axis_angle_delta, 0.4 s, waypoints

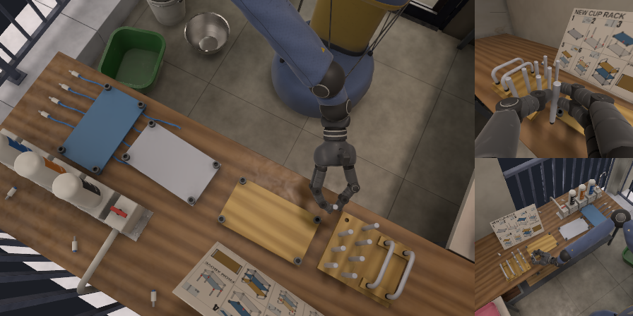R 883 244 149, 75 46 -47, 52 -86 0, 7, tips 0 -12 175, 15 17 177, -15 17 177. Base. Camera 1143 88 1112, -25 -14 -96, -48 88 0

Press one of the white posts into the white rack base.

position: 3.4 -14.3 0.7; rotation: -0.36 0.72 -0.59 17.7; gripper: 0.0; thumb: 0.0 3.0 -1.7; index: 0.0 -2.3 -1.0; middle: 0.0 -2.4 -1.1
base: 0.0 0.0 0.0
